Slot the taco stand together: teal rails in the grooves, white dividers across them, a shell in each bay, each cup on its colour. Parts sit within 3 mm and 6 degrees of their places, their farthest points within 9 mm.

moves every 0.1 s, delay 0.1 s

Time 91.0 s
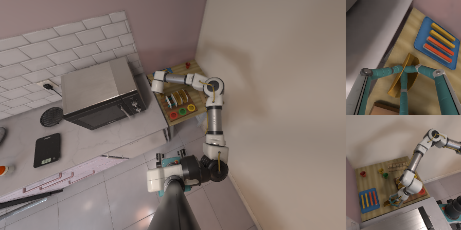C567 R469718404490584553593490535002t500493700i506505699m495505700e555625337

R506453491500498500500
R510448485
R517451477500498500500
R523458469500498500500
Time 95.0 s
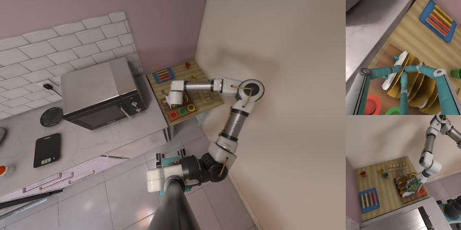C567 R494707372484585549589491545007t500490701i508506700m492506700e588612324

Ri501500500
Rt500499499i500499500
Rt500502500
Rm500499499
Rt500502500
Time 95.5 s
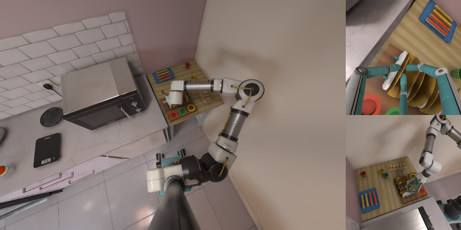C567 R494707372484585549589491545014t500486700i511507700m489507700e588612324

R499494498
R499488498
R499481499
R499479499
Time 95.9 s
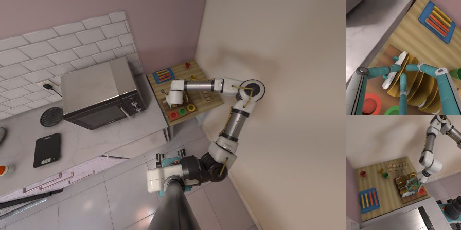C567 R494704372484585549589491545013t500487700i511507700m489506699e588612324

R499484499
hold
hold
hold
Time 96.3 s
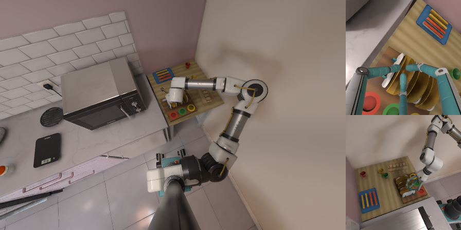C567 R494700372484585549589491545013t500487700i511507700m489506699e589610323

R500492500500501500500t500497500i503501500m498502500
R503486503500502500500t500492500i508504500m493504500
R510483512499505502500t500487500i512507500m488507500
R519485523499508503500t500484500i514508500m486508500
R529491535498511505500t500484500i514508500m485509500e521509493
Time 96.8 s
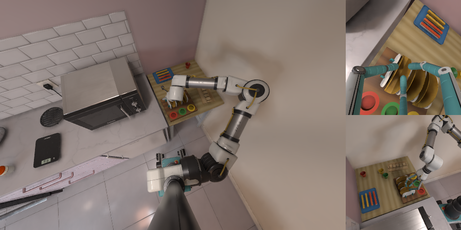C567 R496696374484585549590492543030t500478700i519511700m482511699e591610322

R535497542498513505500t500488500i511506500m489506500
R537502545498514506500
R538505545498514506500
R538505546498515506500
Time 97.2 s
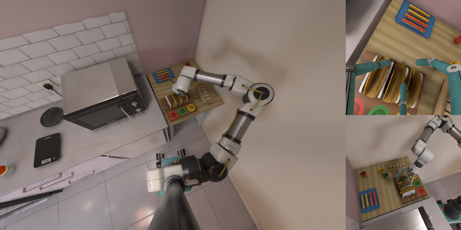C567 R507695388486586549596499529064t500461700i533519700m467519699e598614320

R538504546498515506500
R537504545498515506500
R537505545498514505500e505513502
R538505545499514505500
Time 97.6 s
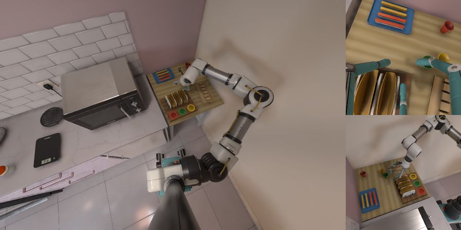C567 R521697405488587548599507511065t500461700i534519700m466519699e602620320

R538504546499515505500
R538504545499515506500
R537505545498515506500
R537510544498514506500
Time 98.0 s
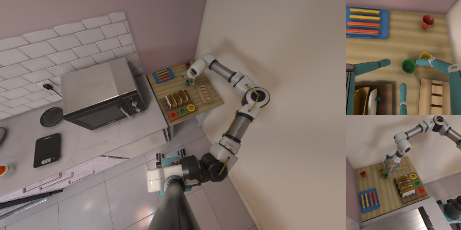C567 R535699422491587548599514492065t500461700i534519700m466519699e601625322

R534515542498514506500
R528523534499513505500
R520528525500511504500
R511526513500507502500
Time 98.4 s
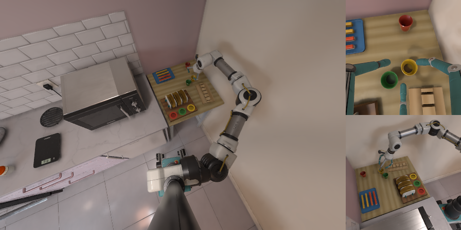C567 R548705438493589546594521474065t500461700i534519700m466519699e597632326

R505520505
R500511500
R499504498501501500500
hold
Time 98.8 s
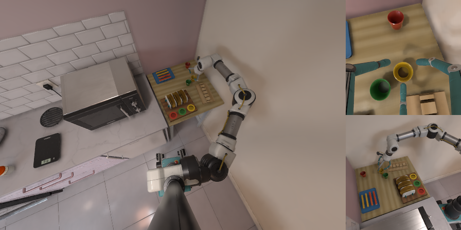C567 R551713441494589546592523469065t500461700i534519700m466519699e596637328

hold
hold
hold
R499506499
R499515498
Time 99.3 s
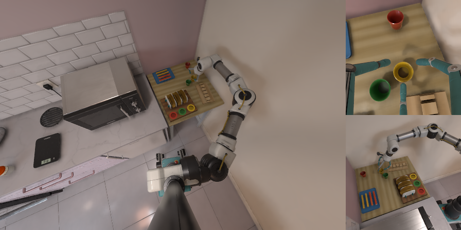C567 R551714441494588547592523468065t500461700i534519700m466519699e596637328

R499520498
R499520498e498510503
R499516498e497507503
R499512498
